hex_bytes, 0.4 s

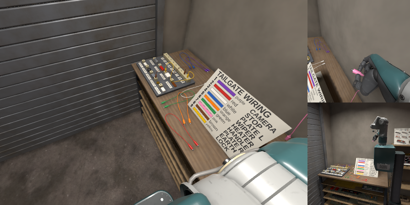R 600 175 398, -16 98 13, 57 -2 82, 2, tips 19 34 106, 19 57 108, 6 46 63, -10 43 55, -22 42 50. Base. Head -25 52. Camera 1593, 0 79 62, 100 0 0

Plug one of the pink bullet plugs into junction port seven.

8007FA7FD800800800FE6800800800800800800800800800800800800800800800BF4826802800800
